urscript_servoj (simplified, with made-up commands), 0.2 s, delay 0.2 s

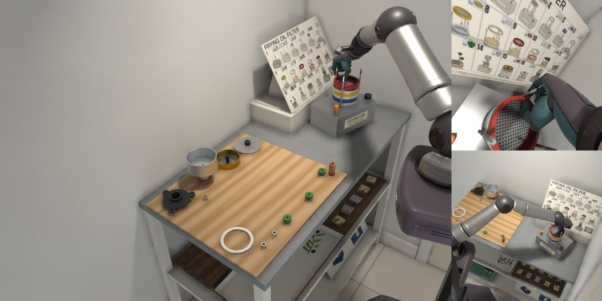R joints 54 64 -21 53 51 37 -50, 435 -626 1049, 0 1 -100, 74 -67 -1, 0, tips 18 36 106, 19 53 108, 7 45 63, -10 43 56, -22 42 51. Torso joints 835. Base. Camera 198 854 1769, 39 -71 -59, -90 -42 -8
servoj([0.9489, 1.1208, -0.3595, 0.9254, 0.8816, 0.6412, -0.8704])
rq_move(255)
set_thumb([0.018, 0.036, 0.106])
set_index([0.019, 0.053, 0.108])
set_middle([0.007, 0.045, 0.063])
set_ring([-0.010, 0.043, 0.056])
set_little([-0.022, 0.042, 0.051])
set_torso([0.835])
set_base([0.000, 0.000, 0.0000])

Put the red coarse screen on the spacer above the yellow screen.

servoj([0.9533, 1.1328, -0.3490, 0.9270, 0.8859, 0.6259, -0.8817])
rq_move(254)
set_index([0.019, 0.053, 0.107])
set_ring([-0.010, 0.043, 0.055])
set_little([-0.021, 0.041, 0.051])
